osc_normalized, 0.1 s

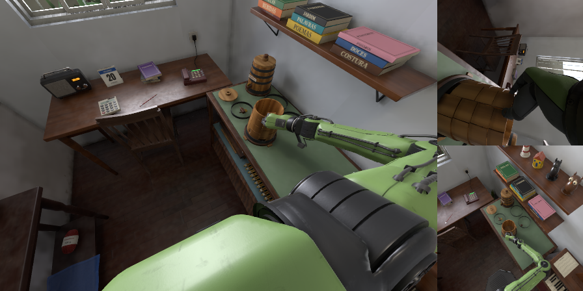R 477 -468 1005, 71 -40 -58, 49 87 0, 20, tips 14 22 124, 15 70 125, 7 45 63, -10 43 56. Base. Camera 114 -29 1563, 50 -22 -84, -41 -91 0

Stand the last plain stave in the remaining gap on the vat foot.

[0.003, -0.001, -0.003, -0.002, -0.006, 0.000, 0.89, 0.000, 0.000, 0.000, 0.000, 0.000, 0.000, 0.000, 0.000, 0.000, 0.000, 0.000, 0.000, 0.000, 0.000, 0.000]
